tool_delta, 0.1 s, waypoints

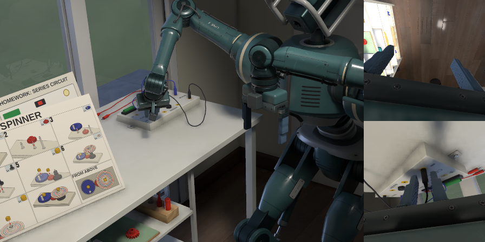R -160 777 1793, -16 77 62, -97 -1 -24, 24. L 173 608 1245, 0 100 0, 63 0 -78, 110. Base. Camera 1615, -3 41 91, 100 6 0

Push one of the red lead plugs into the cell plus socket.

R484502449500500500503 L500500500 B500500500
